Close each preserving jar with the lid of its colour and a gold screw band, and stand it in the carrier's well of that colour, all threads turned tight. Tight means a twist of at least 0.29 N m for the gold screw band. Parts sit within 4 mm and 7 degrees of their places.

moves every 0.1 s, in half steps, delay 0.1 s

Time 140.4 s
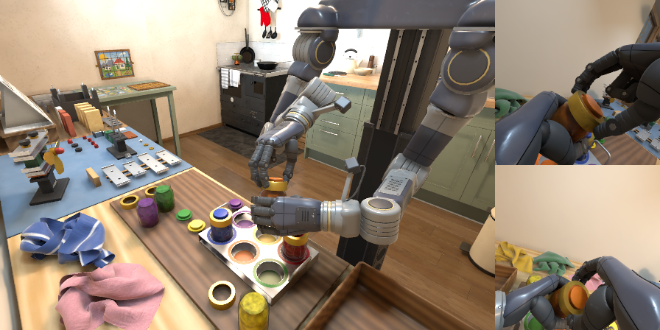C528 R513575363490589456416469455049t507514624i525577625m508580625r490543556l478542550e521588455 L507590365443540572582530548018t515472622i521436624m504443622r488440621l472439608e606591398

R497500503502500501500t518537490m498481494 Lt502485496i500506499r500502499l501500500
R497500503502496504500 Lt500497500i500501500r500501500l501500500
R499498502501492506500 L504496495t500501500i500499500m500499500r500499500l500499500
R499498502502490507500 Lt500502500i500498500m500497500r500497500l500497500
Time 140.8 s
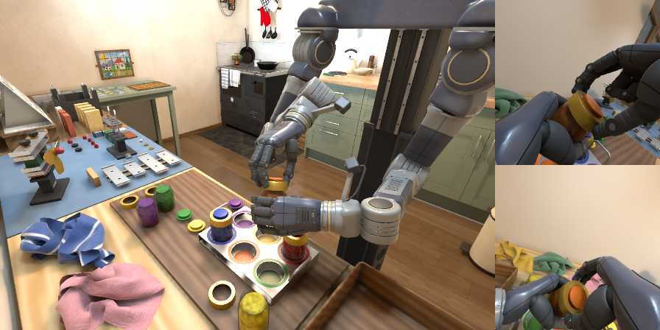C528 R513575363490589456418468452050t513513624i524577625m507579625r490543556l478542550e522588457 L507590365443540572582530548021t515474623i521434624m504443622r488440621l472439608e606591398

R499498502502492507500m499483495 Lt501502500i500498500m500495500r500496500l500496500
Rt503538489i498484497m499485495 Lt501505500i500495500m500490501r500495500l500493501
Rt498538490m500486496 Lt501517501i500484500m500479502r500483501l501476501
Lt500526501i499473500m500474503r500476501l500473500
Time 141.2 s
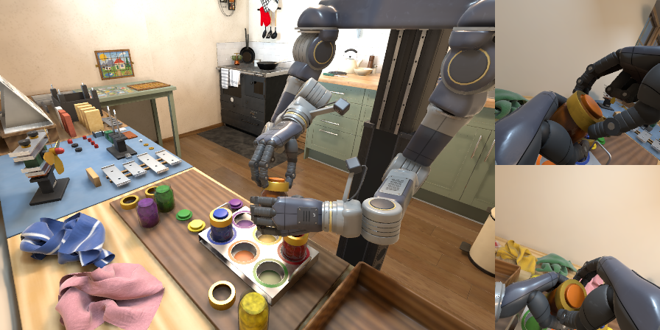C528 R513575363489589457422466448049t525514624i522578625m505577625r490543556l478542550e522589458 L507590364442539571581531549031t515478623i521429624m504435623r488435621l471433609e606591399

Rt496537490 Lt500519501i499478500m500479502r500479501l501478498
Lt500509501i500490501m500486501r500485500l501491498
Rt496536490 L505498497i500500501r500492499l501497499
L513496490
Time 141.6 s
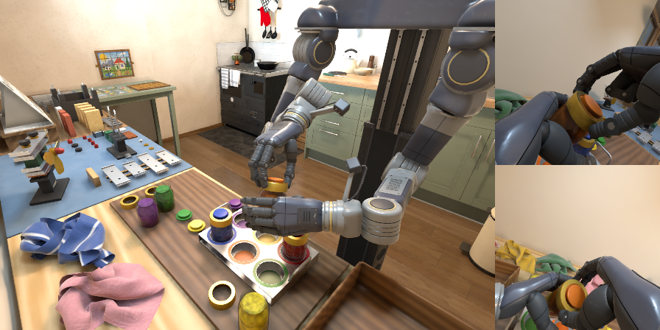C528 R513575363489589457422465448049t521514624i522579625m505578625r490543556l478542550e522588458 L507590364442539571581531549077t515499624i521405625m504410625r488410622l472407608e606591399

L526490475i500502500r500498500
L542484455m500499500
R500498500502496501500 L555478436
R496496499507488504500t500536490i500483497m500483495 L565474427
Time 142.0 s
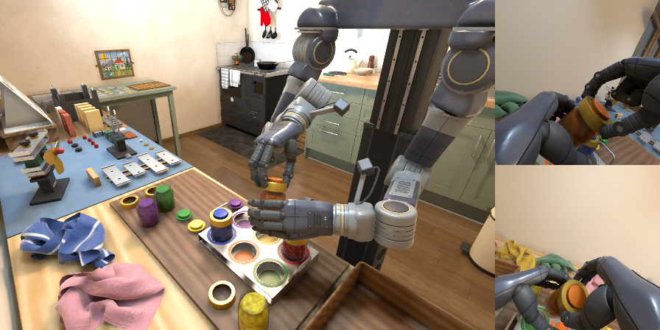C528 R513575363489589457422465448050t518514624i522579625m505579625r490543556l478542550e522588458 L513588358441539571581531550076t515499625i521408626m504408625r488407622l472406608e607592396

R484500497514476509500 L569474422
R471512494524458512500e452478515 L569474422500498503500
R461532494533440514500e434466521 L569474422e554498425
R455554492535428514500e427458526 L568474424
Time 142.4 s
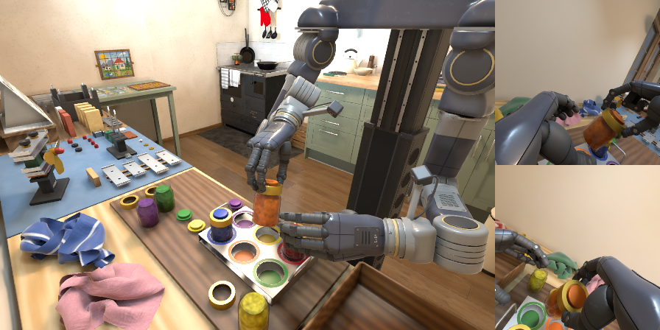C528 R508578362492595468440470425050t516514624i524578625m506579625r490543556l478542550e512584461 L529581339440539570580532550076t515499625i521408626m504408625r488407622l472406608e619594377

R454568490536426509500t500536490i498484497 L566474425
R455568492533430504500 L563474430
R462560492527440499500 L553480442
R475540495517458498500 L536486462
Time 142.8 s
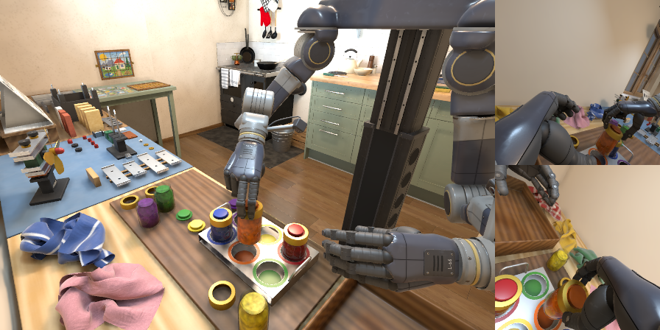C528 R499592361497599490484490402050t515514624i523579625m506579625r490543556l478542550e500575463 L541577324440539570580532550076t515499625i521408626m504408625r488407622l472406608e627591365

R486520499508474499500 L522492479
R496506502 L511494493
hold
hold
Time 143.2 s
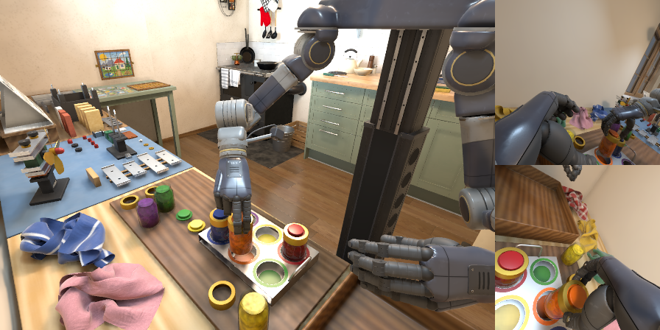C528 R495598360500600498506498400050t514515624i523579625m506580625r490543556l478542550e495571461 L547575317440538570580532550076t515499625i521408626m504408625r488407622l472406608e630589360

hold
L500500503
hold
R505502504501500498500
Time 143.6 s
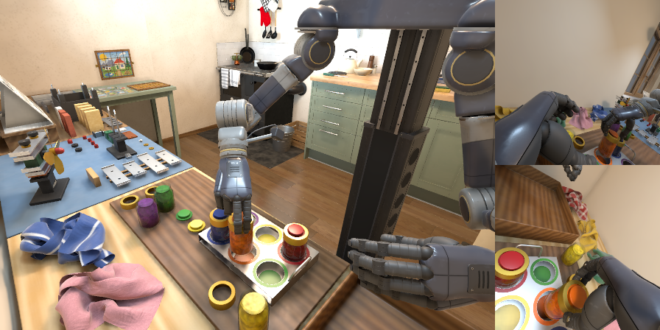C528 R495598360500600498506498400050t514515624i523579625m506580625r490543556l478542550e496571461 L547575318440538570580532550076t515499625i521408626m504408625r488407622l472406608e630589360

R509508505
R507512504
R504512501
R503516503
